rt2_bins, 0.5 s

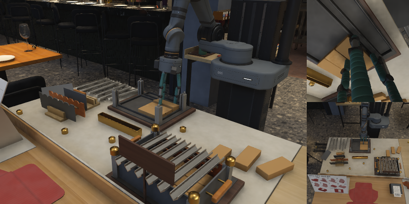R 355 -182 55, 15 1 -99, -99 -1 -15, 68. Base. Camera 1213 502 544, -68 -60 -41, -67 75 0

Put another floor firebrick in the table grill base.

0 128 128 127 128 128 128 90 128 128 128
